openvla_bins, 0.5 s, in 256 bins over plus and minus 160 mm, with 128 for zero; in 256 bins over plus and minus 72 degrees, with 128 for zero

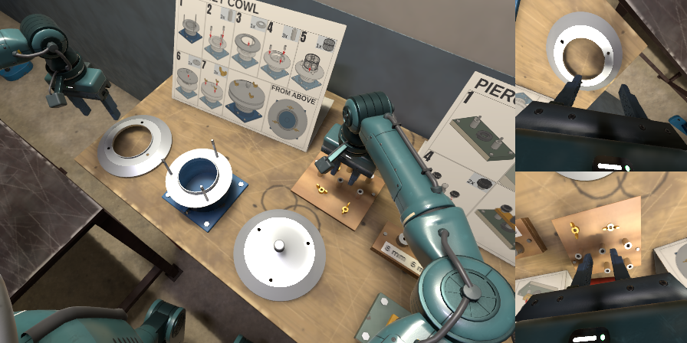R 189 6 701, 5 49 87, -79 -51 34, 32. L -374 -142 760, 6 49 87, -98 -16 15, 68. Base. Camera 690, -5 -49 -87

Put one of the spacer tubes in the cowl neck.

127 136 145 128 128 128 45 128 128 128 128 128 128 158 128 128 128
